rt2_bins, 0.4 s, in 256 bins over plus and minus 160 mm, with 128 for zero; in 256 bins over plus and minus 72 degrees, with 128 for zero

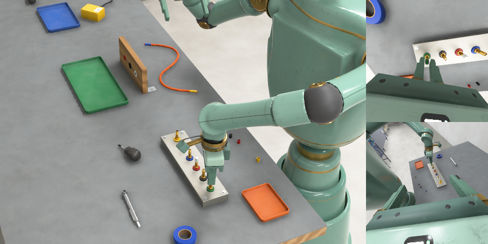R 303 -328 343, 32 82 -48, 94 -35 2, 110. L 489 51 71, 0 -1 -100, -54 -84 0, 14. Camera 1263 975 1238, -46 -63 -63, -81 58 1

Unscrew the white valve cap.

0 128 128 128 128 128 128 0 128 129 132 128 128 128 204
